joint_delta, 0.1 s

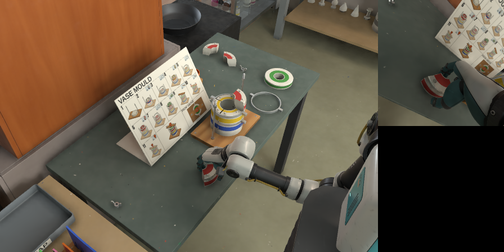R joints 3 3 94 -7 -62 16, 467 -274 33, 0 0 -100, 97 -25 0, 63, tips 15 8 124, 24 86 125, 6 86 125, -10 41 65, -21 39 60. Torso joints 444. Base. Camera 232 524 1148, 26 -64 -72, -93 -38 0

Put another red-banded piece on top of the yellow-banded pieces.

R499500498500504501501t500500500i500500500m500500500r500500500l500500500 B500500500
